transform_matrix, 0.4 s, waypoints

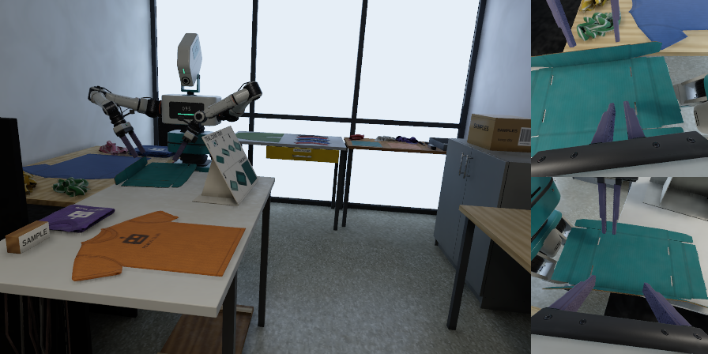R 423 -163 96, -7 51 -86, 99 13 0, 109. L 348 7 65, 11 -49 -86, -98 -19 -1, 20. Base. Camera 2278 708 480, -96 -11 -24, -12 99 4
right matrix: -0.106 0.992 -0.067 0.423 0.849 0.125 0.514 -0.163 0.518 -0.003 -0.855 0.096; gripper: 0.109
left matrix: 0.161 -0.981 0.105 0.348 -0.848 -0.192 -0.493 0.007 0.504 -0.010 -0.863 0.065; gripper: 0.020
base: 0.000 0.000 0.000

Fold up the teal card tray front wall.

right matrix: -0.116 0.992 -0.048 0.423 0.928 0.125 0.351 -0.103 0.355 -0.004 -0.935 0.064; gripper: 0.110
left matrix: 0.219 -0.955 0.198 0.326 -0.716 -0.295 -0.633 0.080 0.663 -0.004 -0.749 0.061; gripper: 0.000
